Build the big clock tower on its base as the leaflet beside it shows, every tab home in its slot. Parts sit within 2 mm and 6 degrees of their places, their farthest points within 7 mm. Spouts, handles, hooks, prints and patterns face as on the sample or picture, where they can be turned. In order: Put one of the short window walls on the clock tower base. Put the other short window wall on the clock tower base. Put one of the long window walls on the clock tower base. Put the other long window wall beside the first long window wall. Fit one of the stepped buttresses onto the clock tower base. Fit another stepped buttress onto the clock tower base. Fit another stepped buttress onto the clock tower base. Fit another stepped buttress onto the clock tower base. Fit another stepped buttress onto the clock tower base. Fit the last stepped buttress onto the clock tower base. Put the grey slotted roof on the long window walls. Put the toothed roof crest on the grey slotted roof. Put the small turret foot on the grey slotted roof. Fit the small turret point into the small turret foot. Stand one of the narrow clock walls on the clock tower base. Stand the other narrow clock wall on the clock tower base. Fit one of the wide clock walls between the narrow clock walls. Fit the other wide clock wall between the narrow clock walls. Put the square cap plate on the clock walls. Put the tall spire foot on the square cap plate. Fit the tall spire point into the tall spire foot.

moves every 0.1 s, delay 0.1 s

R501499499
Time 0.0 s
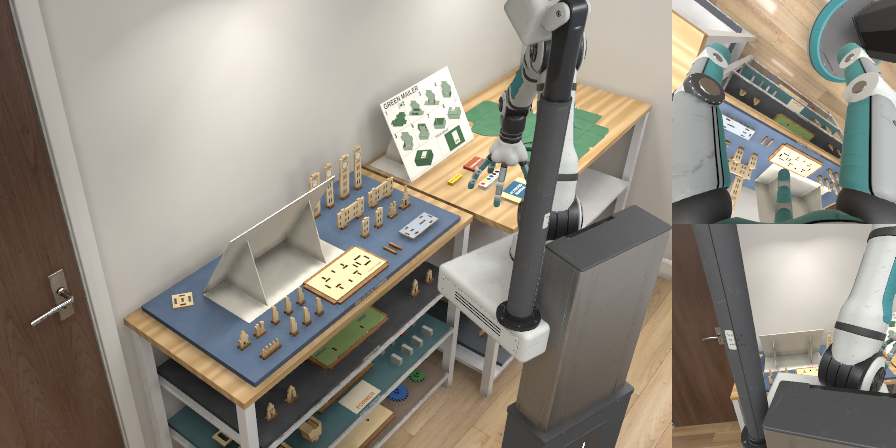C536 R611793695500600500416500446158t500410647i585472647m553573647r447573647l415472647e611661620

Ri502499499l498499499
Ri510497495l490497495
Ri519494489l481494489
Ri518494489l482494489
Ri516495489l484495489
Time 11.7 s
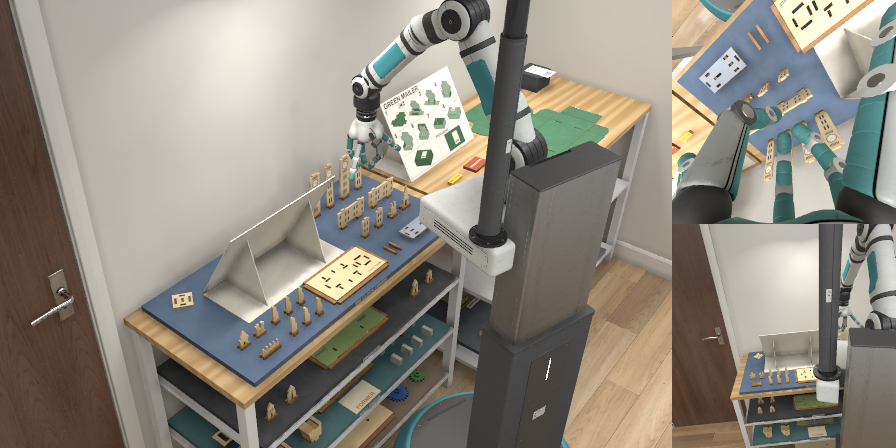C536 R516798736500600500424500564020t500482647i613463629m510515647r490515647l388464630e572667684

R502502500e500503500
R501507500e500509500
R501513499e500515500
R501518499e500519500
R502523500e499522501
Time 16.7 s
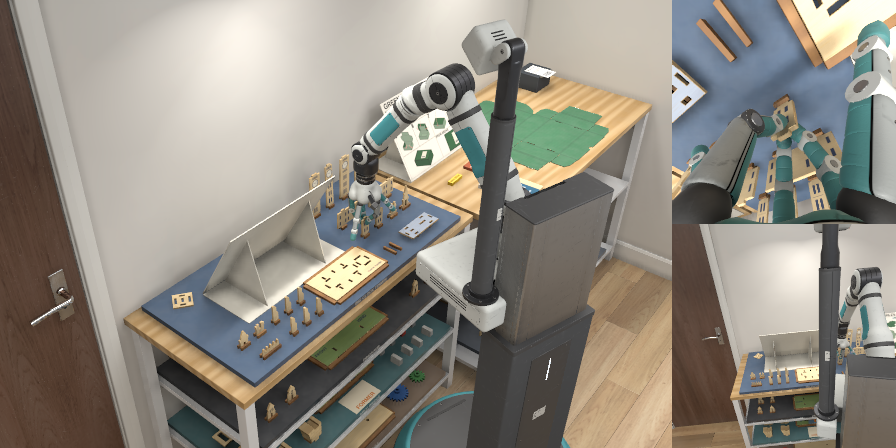C536 R516851736500600501423500564002t500493645i601467639m505508647r495508647l399467640e568714688

R501484499500499500500
R502479493500494500500
R502478487500488500500
R502480479500484500500
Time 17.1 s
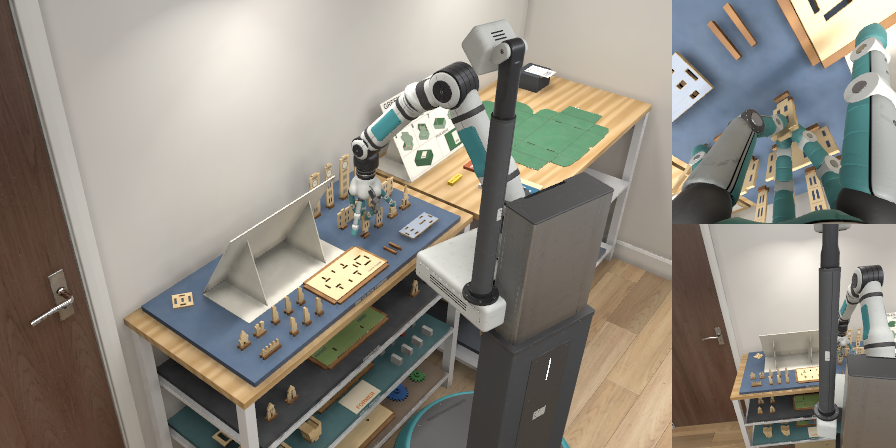C536 R517845735500600501421500561002t500493645i600467640m505508647r494508647l400467640e570712685

R503483472499483500500
R503487467499482500500
R502491466500482500500
R501493466500482500500
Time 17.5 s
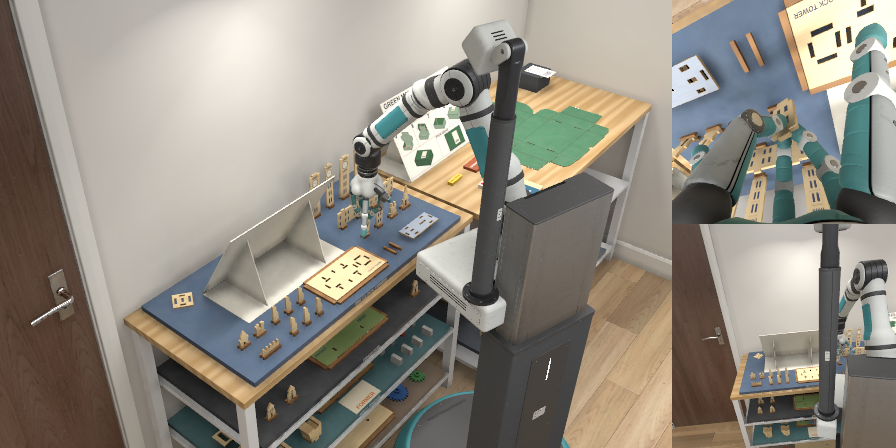C536 R517838724500600500408500539002t500493645i600467640m505508647r495508647l400467640e576706676

R500494466499482500500
R499495465499482500500
R497496465500482500500
R495496466500482500500
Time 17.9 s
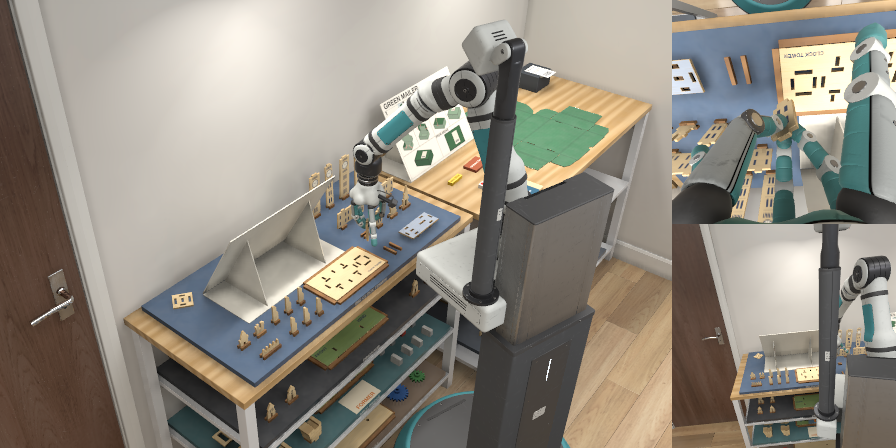C536 R517835708500600500401500512002t500493645i600467640m505508647r495508647l400467640e579703668

R492496467499482501500
R489498468499482500500
R486498469499482500500
R483499471499482500500
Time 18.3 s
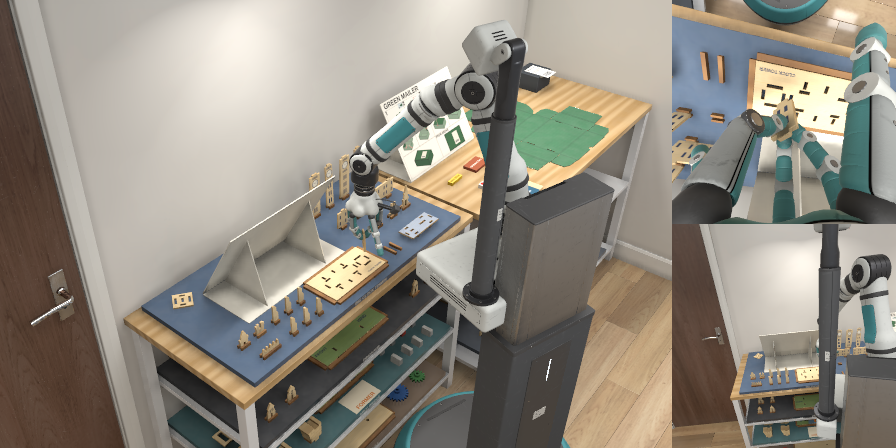C536 R513834693500600501401500483002t500493645i600467640m505508647r495508647l400467640e580701663

R480500473500482501500
R477501475500482501500
R475502478499483500500
R474504480499483500500
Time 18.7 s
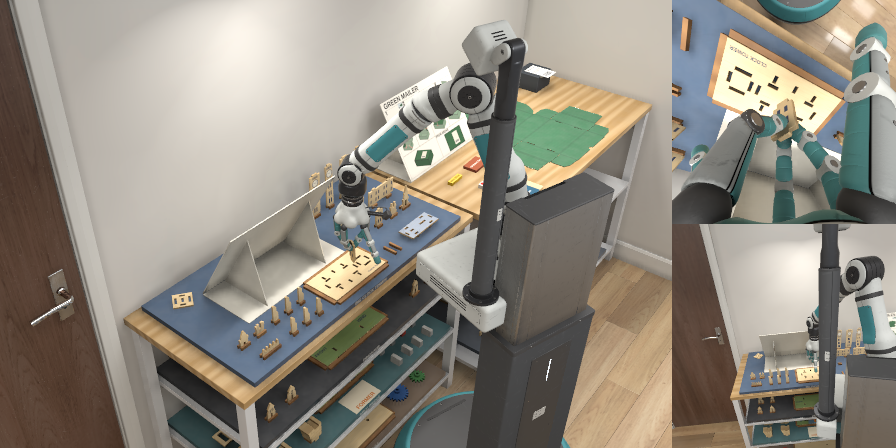C536 R504835681500600501410500457002t500493645i600467640m505508647r495508647l400467640e576703660

R473507482500482501500t500530474m482475476r518475476l501500500
R475512485500482501500
R478516487500483500500
R486518492500487500500l504502502
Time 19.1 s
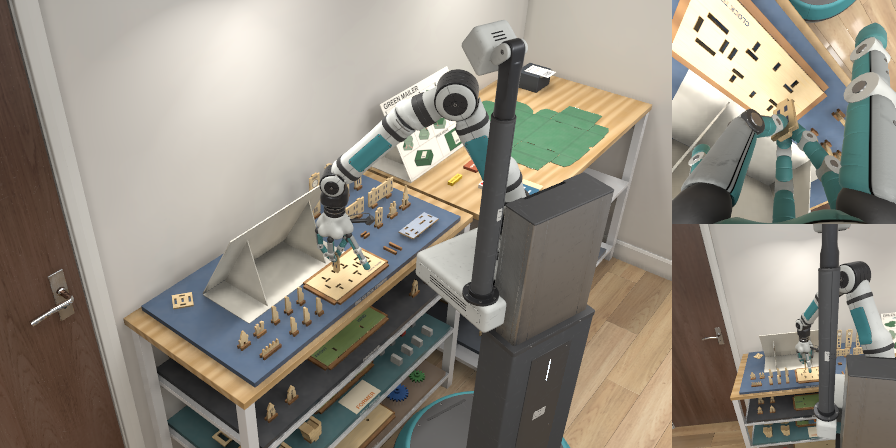C536 R492838673500600500425500434002t500493645i600467640m505508647r495508647l401468640e566707659

R495516497499491501500l506502503
R500508499
R501502500500499501500l506502503
hold
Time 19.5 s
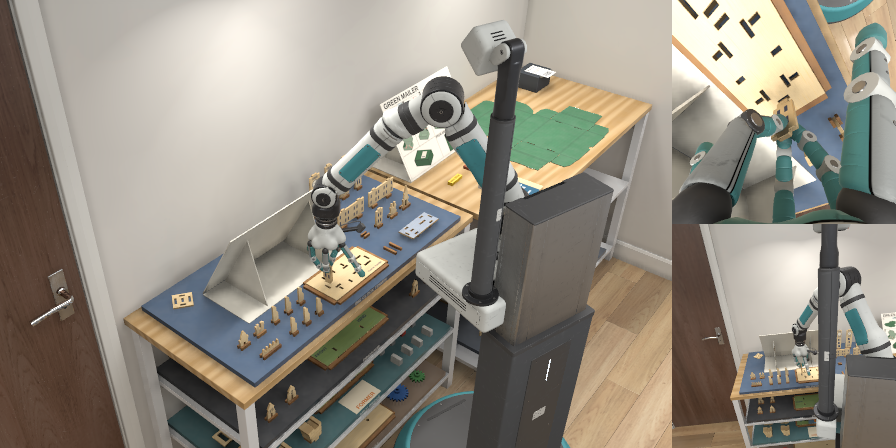C536 R487845671500600499436499423002t500493645i600467640m505508647r495508647l406469643e560710659

R502499499
hold
hold
hold
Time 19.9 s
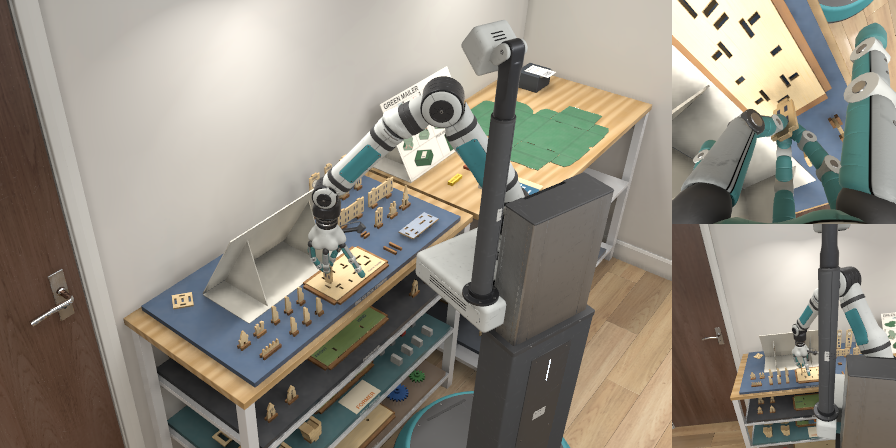C536 R487845670499600500436499423002t500493645i600467640m505508647r495508647l410471645e560710659

R502505501498500502500
R502510501496500504500
R502507501
hold
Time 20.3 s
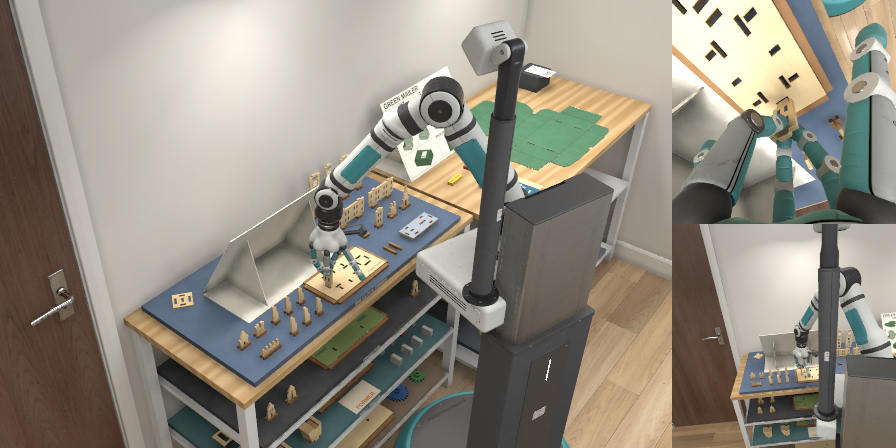C536 R488848671496600496436495424002t500493645i600467640m505508647r495508647l410471645e559711660

hold
hold
Rt500531473m482475477r518475477l501500501
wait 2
R501503500
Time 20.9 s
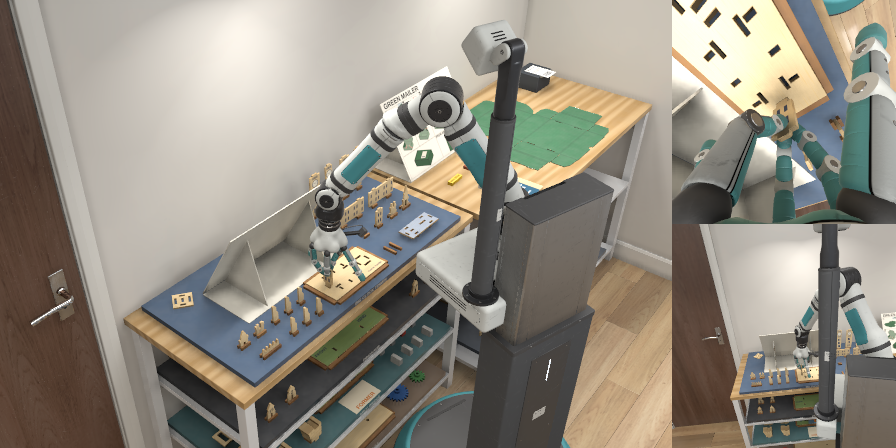C536 R488848671496600496436494424002t500493645i600467640m505508647r494508647l410471645e559711660

R501506500499501501500
R501505500
R502504501500500500500
hold
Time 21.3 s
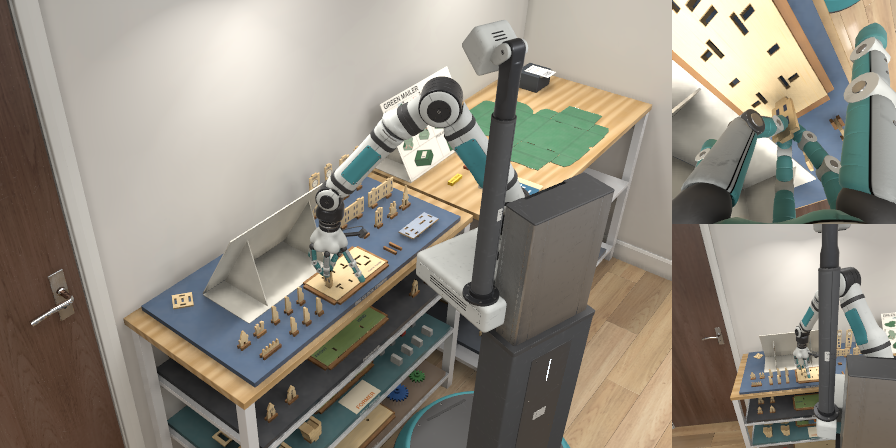C536 R487849671495600495435493424002t500494644i600467640m505509647r495509647l411471646e558711661

hold
R502500500t500529475m482474476r518474476l500500499
R502496500
R501496500
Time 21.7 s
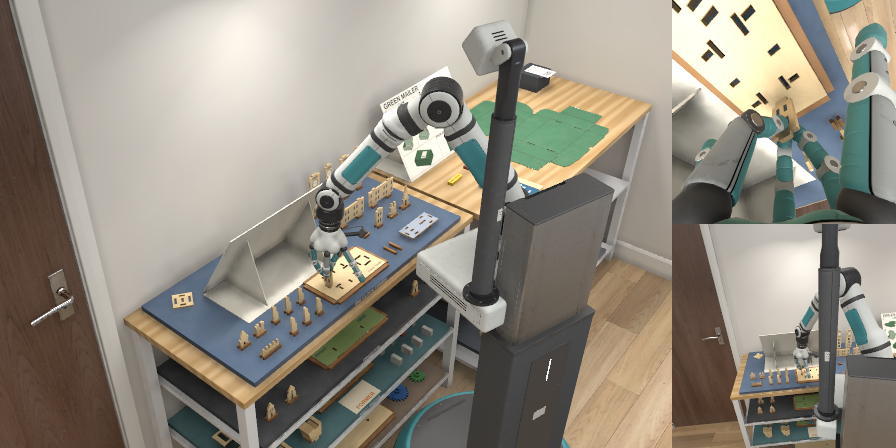C536 R488849671495600496436494424002t500494644i600467640m505509647r495509647l411471646e559711661

hold
R501498500
hold
hold
hold
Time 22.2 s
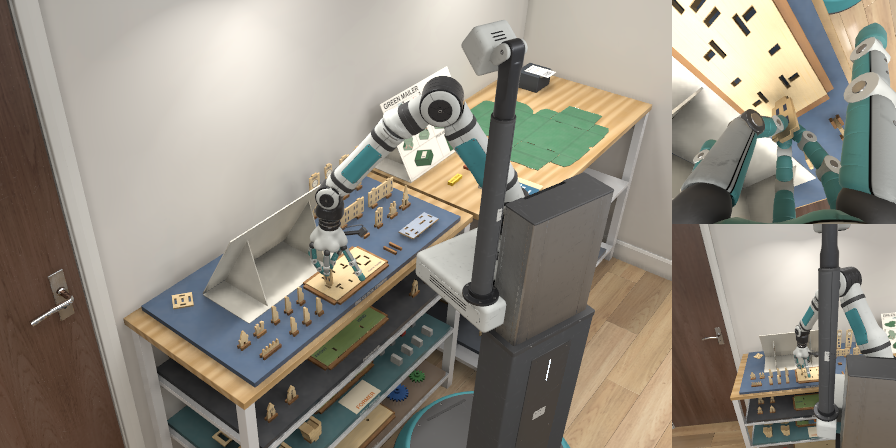C536 R488848671495600496435494424002t500494644i600467640m505508647r495509647l411471645e559711661

R502499500498500502500
R503499500495500504500
R503500501494500505500
R502500502495500505500
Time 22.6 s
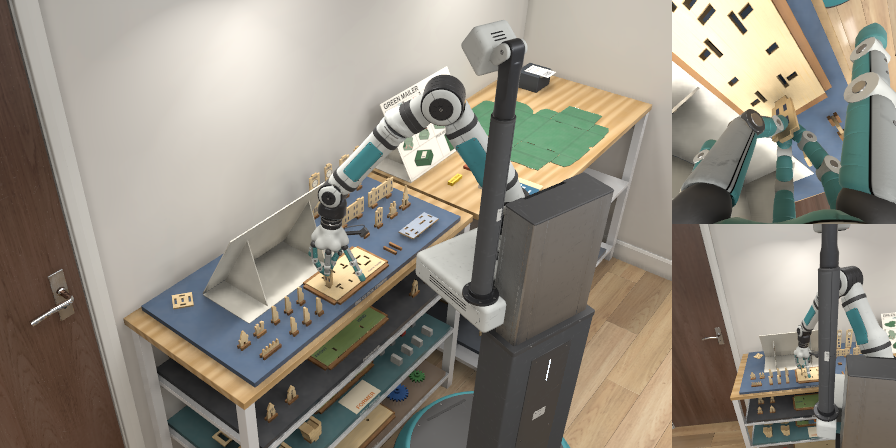C536 R488848671492599491436488424002t500494644i600467640m505508647r495509647l411471645e560710661

hold
hold
R501499499500500501500
hold
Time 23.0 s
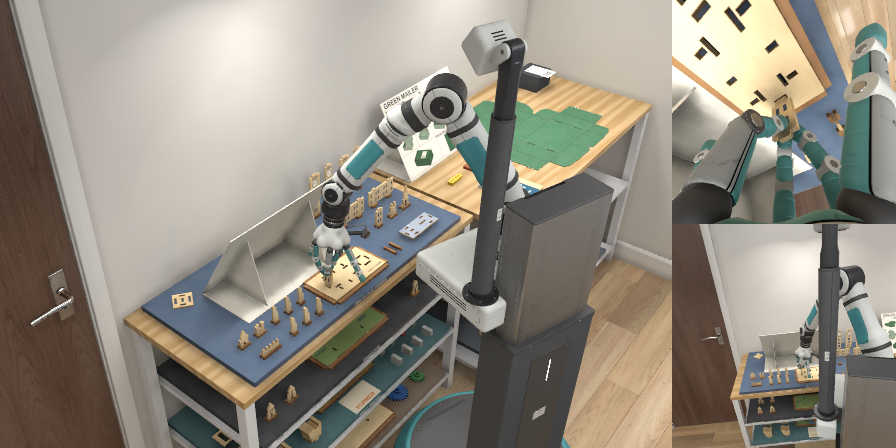C536 R488848671488599488436483425002t500494644i600467640m505508647r495509647l411471645e561710663

R502499500
hold
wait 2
R501503500
R501507500
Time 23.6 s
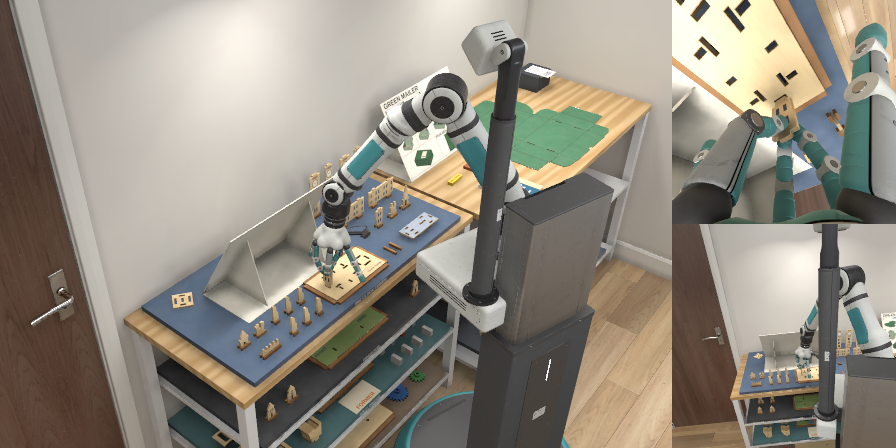C536 R488848671488598488436482425002t500494644i600467640m505508647r495509647l411471645e561710663

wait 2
R502501500
hold
Rm481474475r518474475
hold
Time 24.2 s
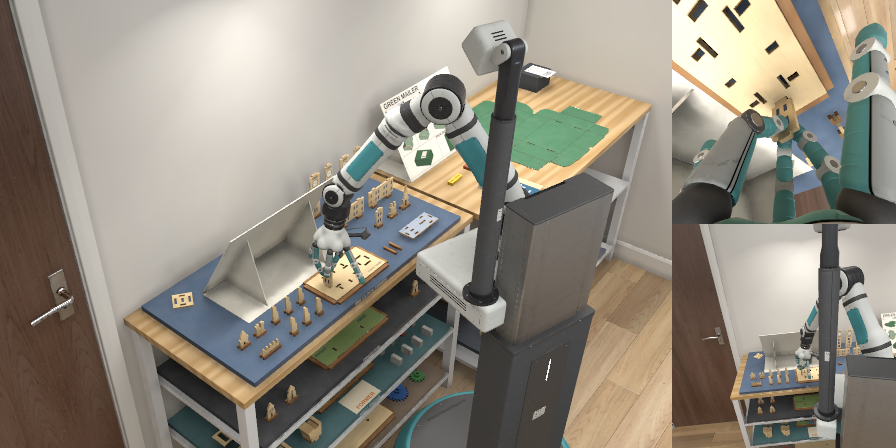C536 R488850671487598488436482425002t500494644i600467640m505509647r495509647l411471645e560711663

R502502499
R502506499
R502511500
R502509500
hold
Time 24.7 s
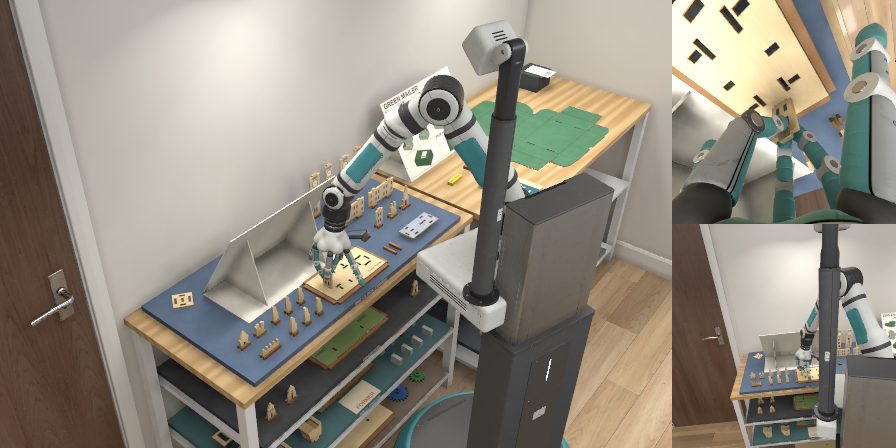C536 R488852671487598488436482425002t500494644i600467640m505509647r495509647l411471645e559711663

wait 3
R501502499
R500500498t500522483m485479482r515479482
Rt500508495m495492495r505492495
Rt500500499m500501500r500501500
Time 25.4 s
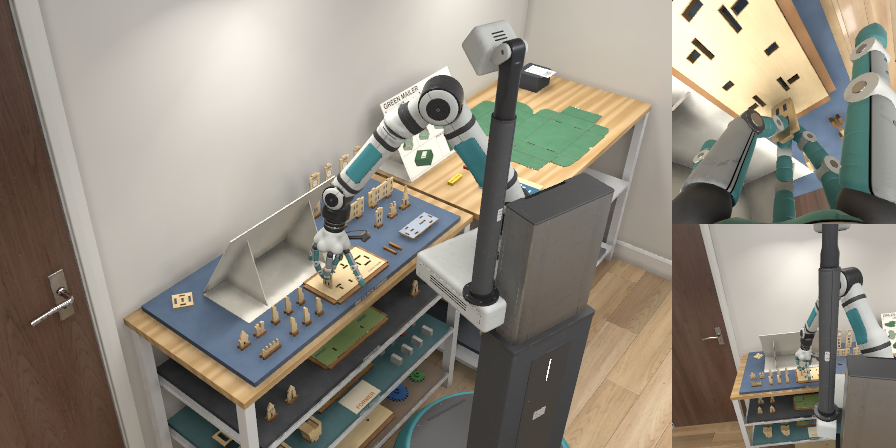C536 R488852671488598488436482425002t500494644i600467640m505509647r494509647l411471645e559711663

Rt500499500
Rm500500499r500500499
Rt500499500m500500499r500500499
Rt500497500i501500499m501502499r499502499l498500499
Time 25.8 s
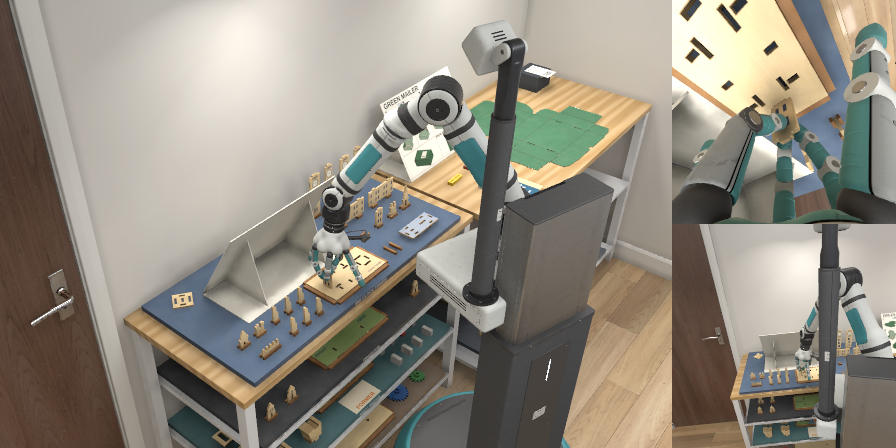C536 R488852671488598488436483425007t500492645i600467640m507511648r493511648l411471645e559712663

Rt500497499
Rt500497500
Ri504499497m501501500r499501500l493498497
Rt500499502i508497494l486495492
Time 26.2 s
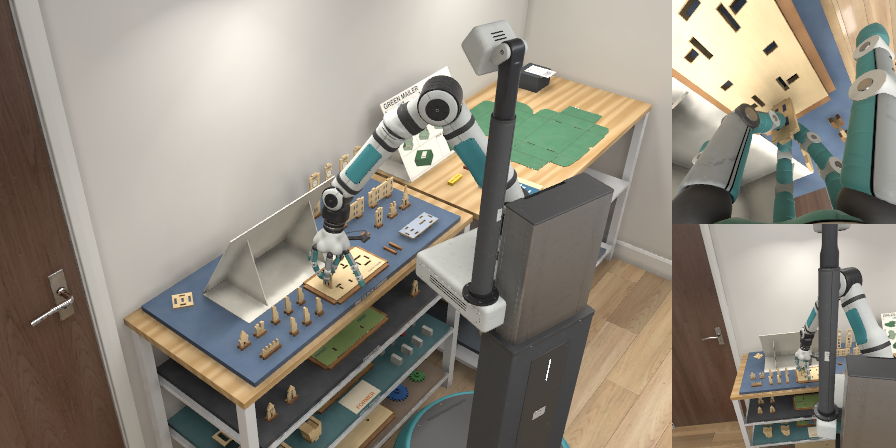C536 R487852671488598488436483425012t500488644i600468639m508512647r492512647l409471644e559712663

Rt500498502i509497493r499500500l487495492
Ri508497493m501500500l488496491
Rl490497492
Rt500499500i503499497
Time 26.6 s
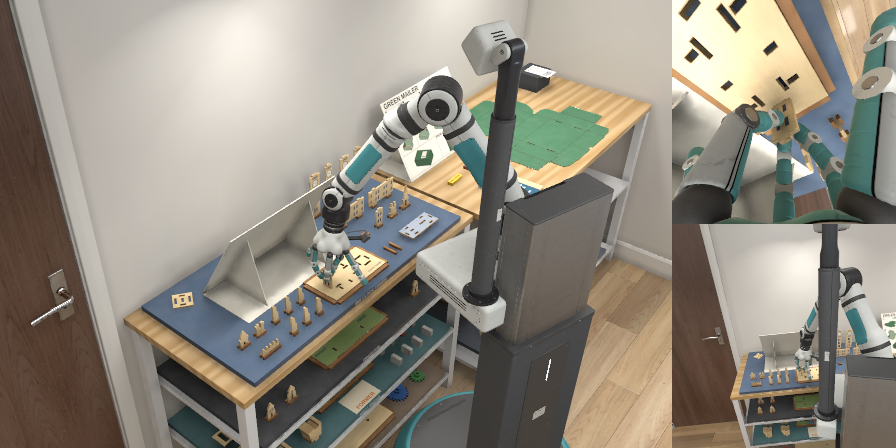C536 R488852671488598488436483425014t500486646i609465632m509513647r491513647l395466636e559712663

Ri503499497
R502499500l498499498
R502499501i504499496
R502499501
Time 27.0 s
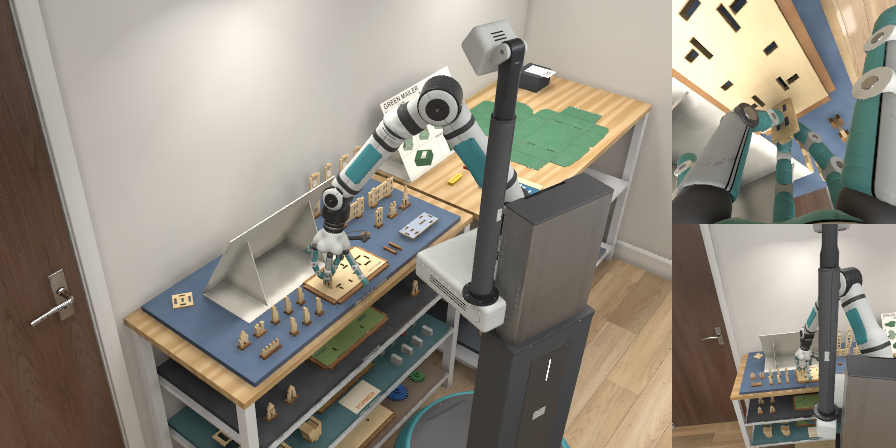C536 R488852671488598488436483425015t500485646i610464632m509513647r491513647l388464630e559712663

hold
R502499500m500499499
hold
R501499499
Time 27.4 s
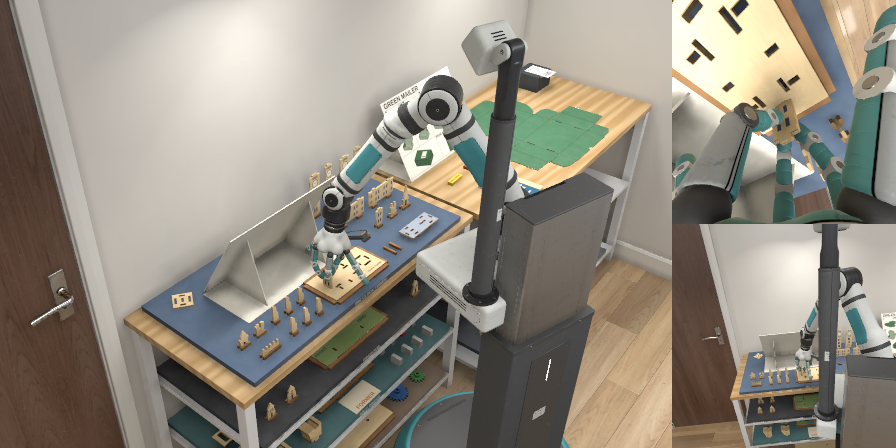C536 R488852671488598488436483425015t500485646i611464631m509513647r491513647l388463629e559711663

R500499498
hold
hold
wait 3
R502499501
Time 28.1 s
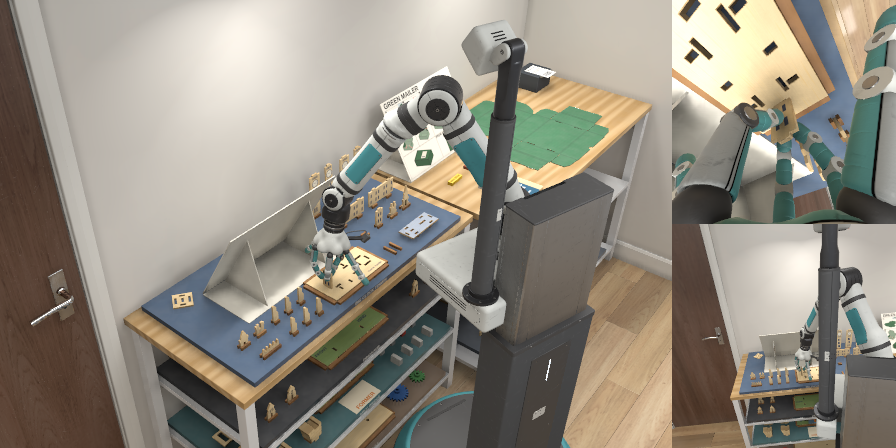C536 R488852671488598488436483425014t500485646i611464631m509512646r491513647l388463629e559712663

hold
R502499501
R502499501
hold
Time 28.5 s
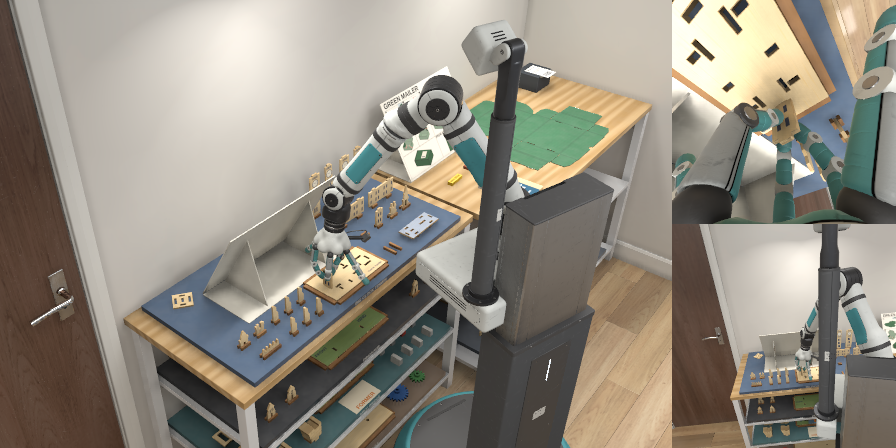C536 R488852671488598488436483425015t500485646i611464631m509512646r491513647l388463629e559711663

hold
R501499499
R500499498m499500500
R500499498
hold
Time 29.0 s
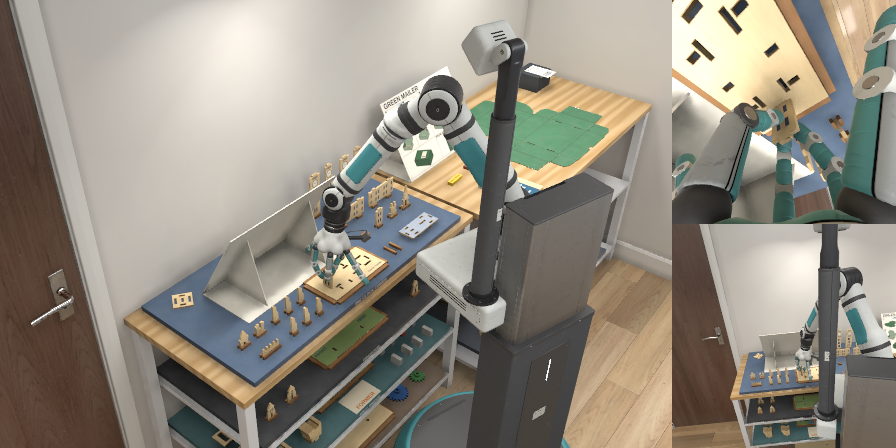C536 R488852671488598488436483425015t500485646i611464631m509512646r491513647l388463629e559712663

hold
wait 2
R501492500t500497500m502502500r499502499
R501485500
R502478500
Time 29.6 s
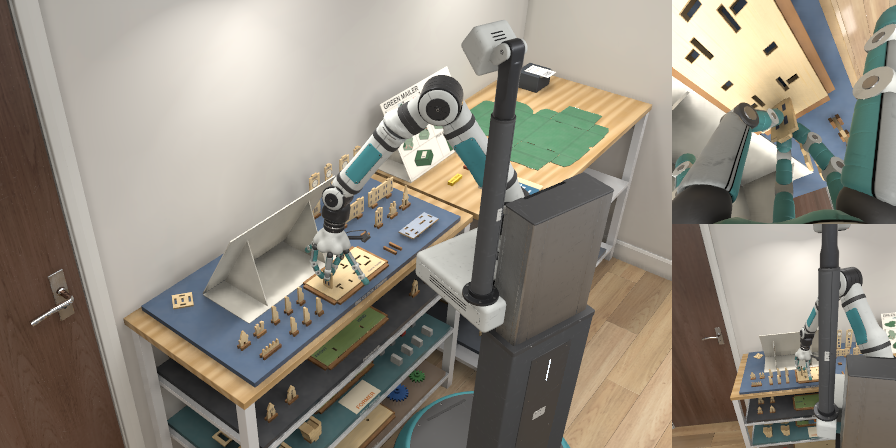C536 R488851671488598488436483425015t500485646i611464631m509513646r491513647l388463629e559711663

R503474500500501500500
R507473503500506499500
R514474508499512497500
R523478514499516497500
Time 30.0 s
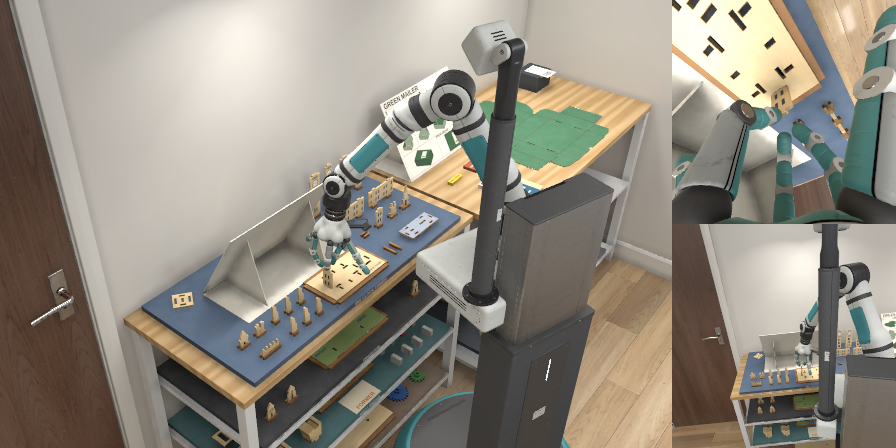C536 R489841671488599488433483427019t500483646i611464631m510514646r490514646l388463629e567707661

R530484519500517497500
R533489522500518496500
R532492523499518496500
R531494525500517497500
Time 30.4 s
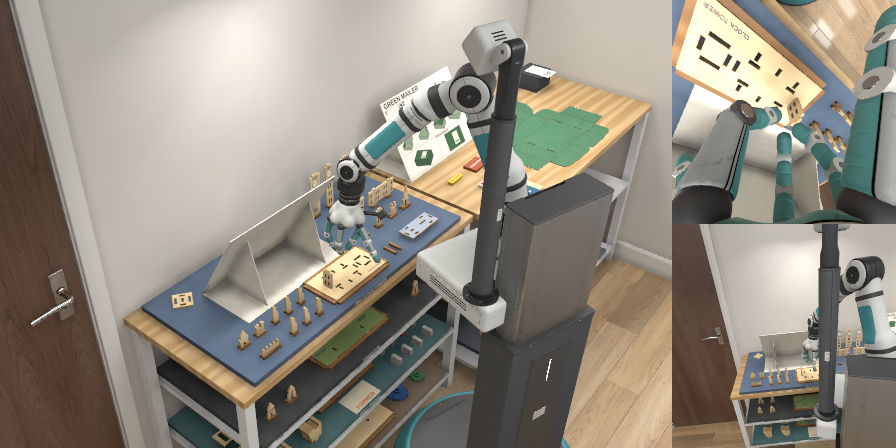C536 R501833679490599490416486447019t500482646i611464631m510514646r490515646l388463629e578702661

R530495528500517497500
R528497530500518497500
R526498532500518497500
R523499534501518497500
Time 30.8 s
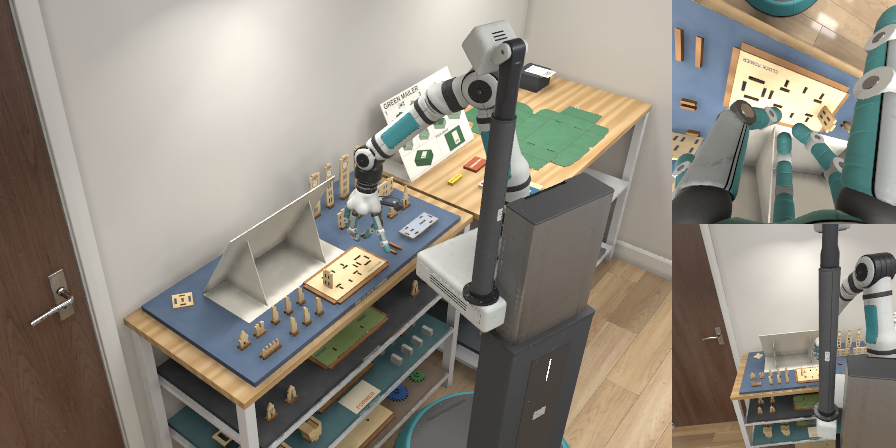C536 R513831692491599492405489472019t500482646i611464631m510514646r490515646l388463629e585700662

R520499535501518497500
R517500536501518497500
R515500538501518497500
R512501539501517497500
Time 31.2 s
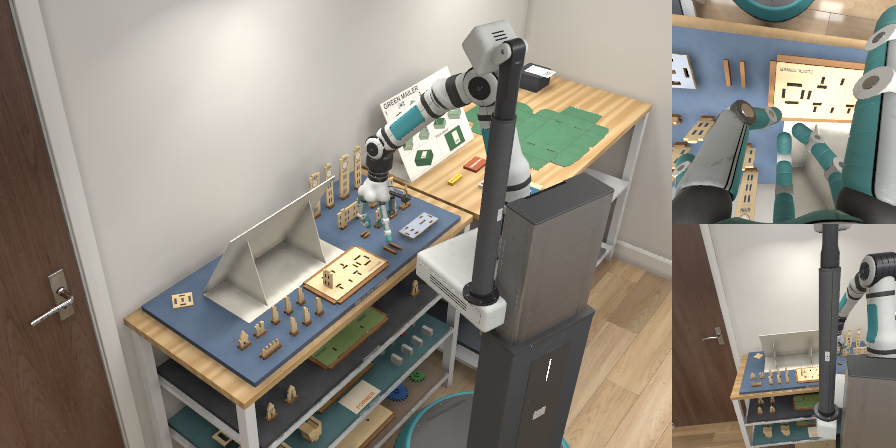C536 R522831708494600494400494500019t500482646i611464631m510514646r490515646l388463629e587700666

R509502540501517497500
R508503539501518498500
R507504539501518498500
R505505539502518498500
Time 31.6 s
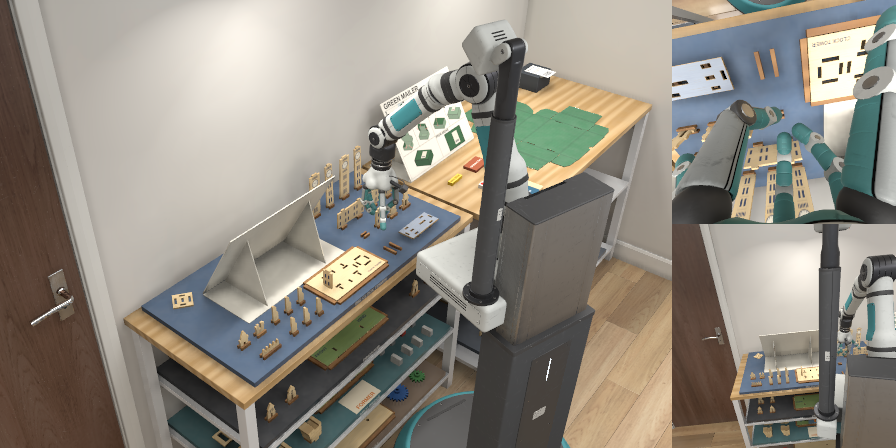C536 R526832725496600496404498527019t500482646i611464631m510514646r490515646l388463629e583703674

R504507539502518498500
R503511537502518498500
R503515533502517499500
R503517522502513499500
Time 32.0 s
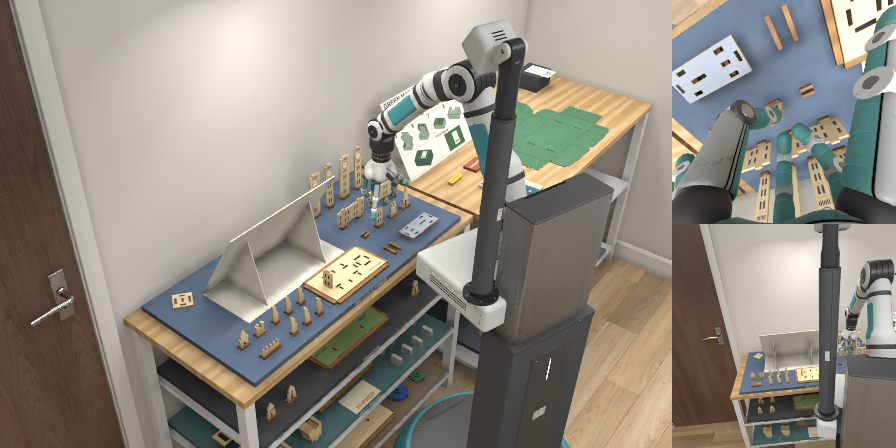C536 R527836743499600499415500553019t500482646i611464631m510514646r490515646l388463629e578708684

R502517511501508499500
R501510503501504500500
hold
hold
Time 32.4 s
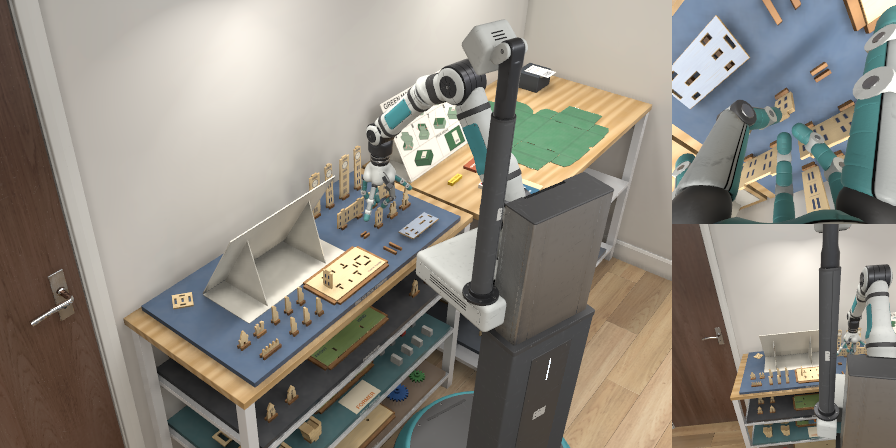C536 R528843750500600500423500564019t500482646i611464631m510514646r490515646l388463629e575712690

hold
hold
R501507500
R502515501
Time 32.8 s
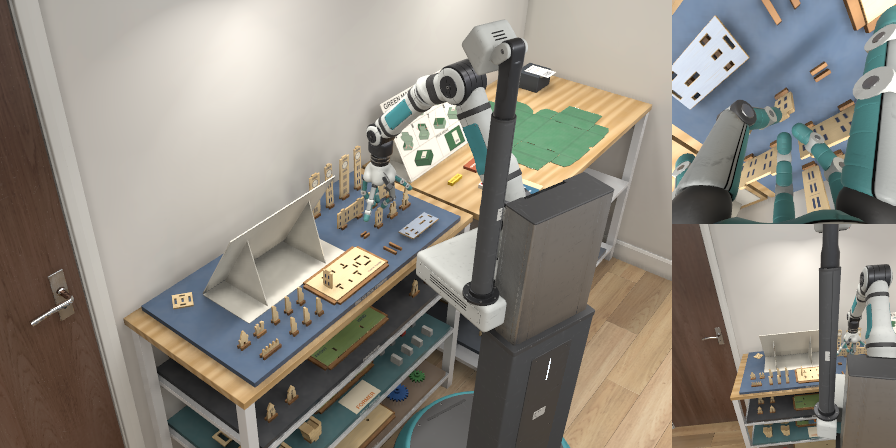C536 R528843749500600500423500564019t500482646i611464631m510514646r490515646l388463629e575712690

R502517501
R501514500
R501508499
hold
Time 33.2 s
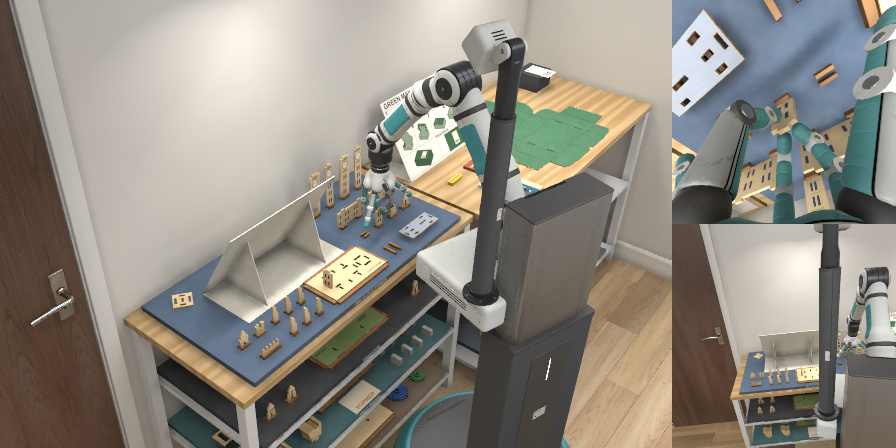C536 R528850750500600500423500564019t500482646i611464631m510514646r490515646l388463629e573715693

hold
Rt500501500i502499498m499499500r500499500
Rt500504500m497496500r502496500
hold
Rt500504500m497496500r503496500
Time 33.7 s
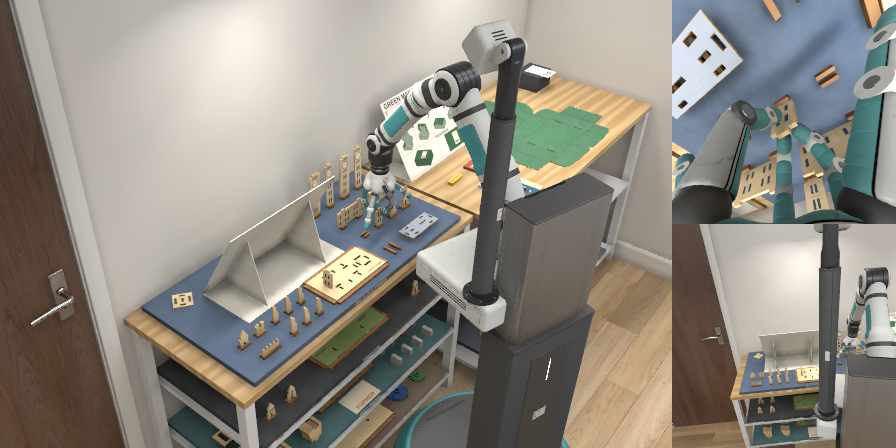C536 R528851750500600500423500564017t500484646i611464631m509513647r490514646l388463629e572715694

Rt500504500m497496500r503496500
Rt500504500m497496500r503496500
Rt500504500m497495500r503496500
Rt500499500m497496501r504496500
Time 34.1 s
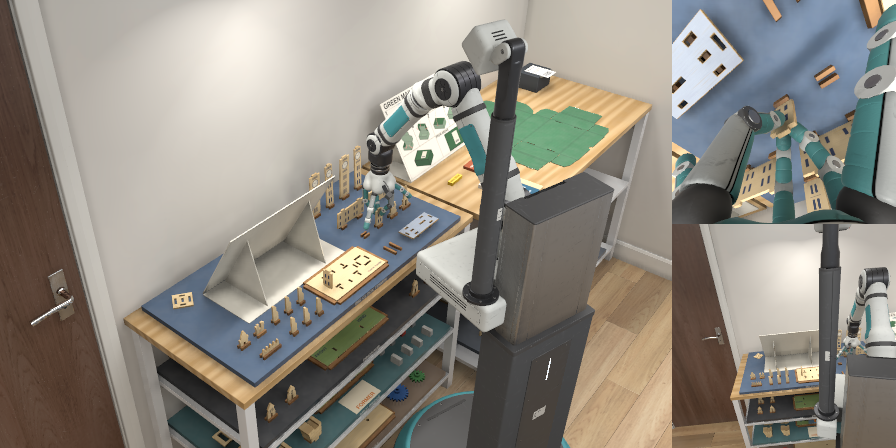C536 R528851750500600500423500564007t500489646i612464630m507509647r493509647l388463629e572715694

Rt500507496i501500499m495494495r505495496l501500501
Rt500520486i498501501m488485486r512485487l504501504
Rt500530476i495502504m482477476r517478477l506502505
Rt500531474i494502505m481475475r518476476l506502505
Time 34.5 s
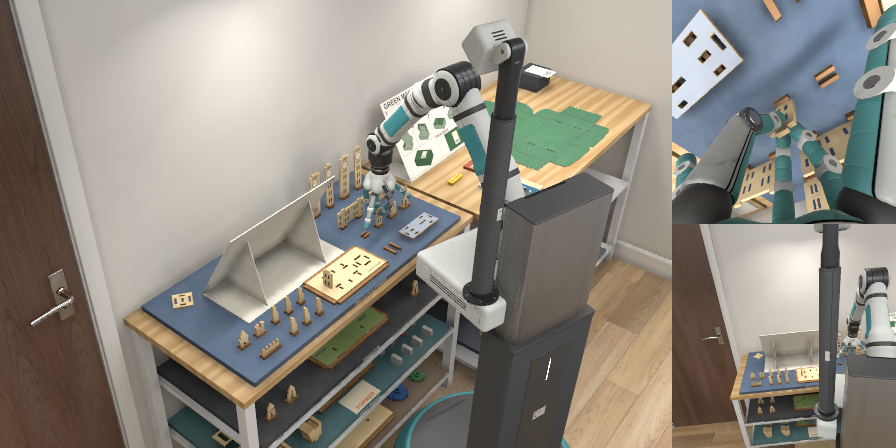C536 R528851750500600500423500564003t500490646i610464632m506507647r494507647l388463630e572715694

Ri495501504l506502505
Ri497501502l506502505
Rl506502504
Ri499500501l506502504
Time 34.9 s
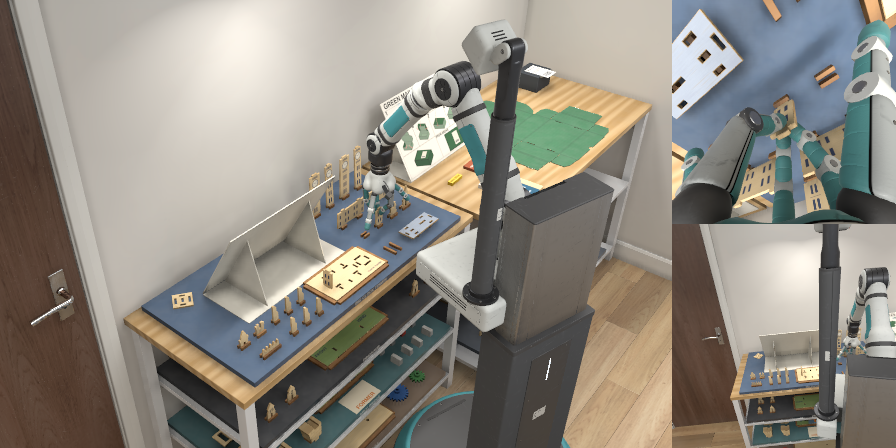C536 R528851750500600500423500564002t500491645i601467639m505507646r494507646l396466637e572715694

Ri496501502l506502504
R501498500l506502504
R501491500l506502503
R501484499500499500500i496502502
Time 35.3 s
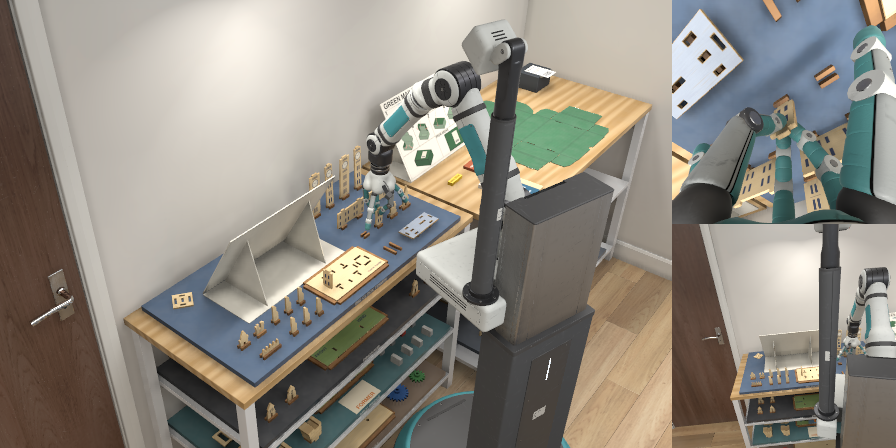C536 R528851750500600500423500564002t500491645i597468641m505507646r494507646l403468642e573715694

R501480497500494500500i495502503l503501501
R500479494500488500500i495502503l504502502
R497480488499485500500
R494482482499483500500
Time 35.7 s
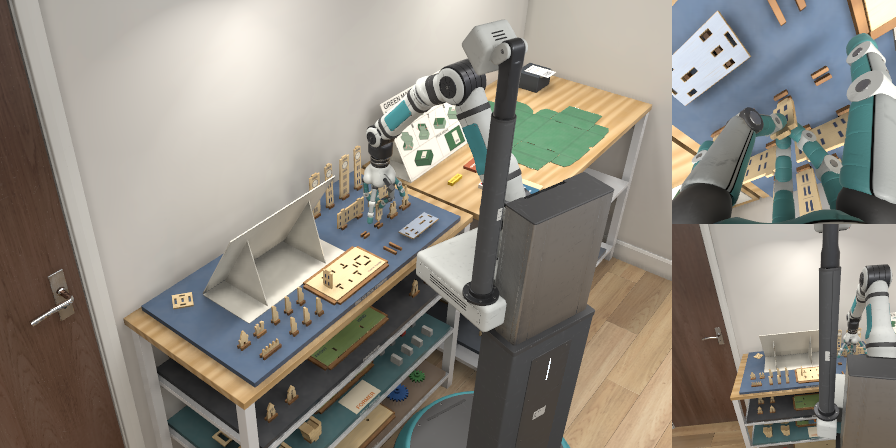C536 R527843748500600501418500557001t500491645i592470644m505507647r494507646l409470644e575712690

R492486478500482500500
R492489476500482500500
R492492475500482500500
R492493475500482500500
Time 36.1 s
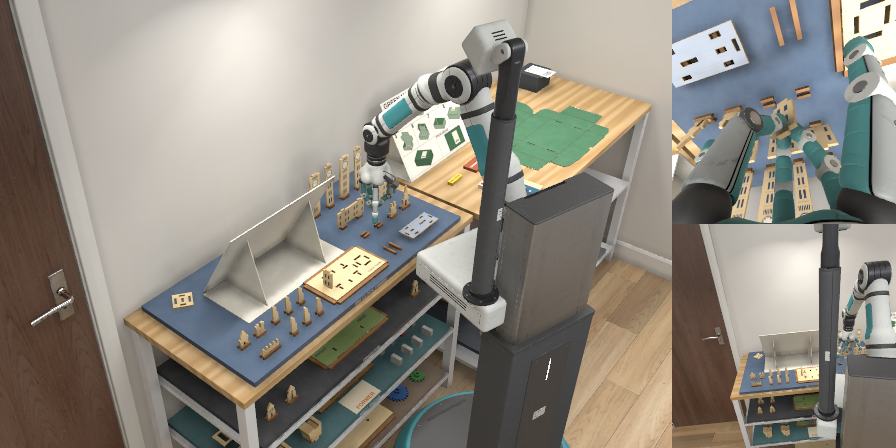C536 R524837739500600500405500533001t500491645i591471645m505507647r494507646l411471645e577708683

R492495475500482500500
R492496475499482500500
R492497474499482500500
R492497474500482501500
